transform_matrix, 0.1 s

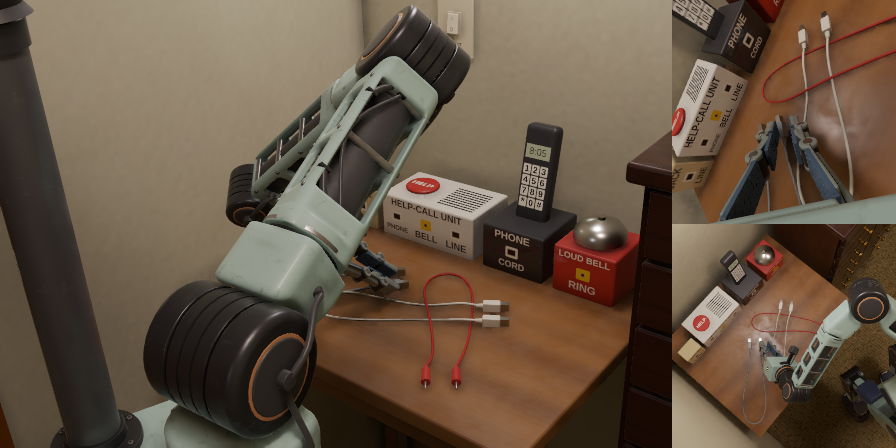R 408 429 39, 71 3 -70, -38 -82 -42, 19. Camera -122 -553 707, 37 81 -46, 89 -45 -7
matrix: 0.589 -0.383 0.711 0.408 -0.570 -0.821 0.030 0.429 0.573 -0.423 -0.702 0.039; gripper: 0.019

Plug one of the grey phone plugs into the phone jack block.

matrix: 0.590 -0.382 0.711 0.409 -0.569 -0.821 0.030 0.431 0.573 -0.423 -0.702 0.036
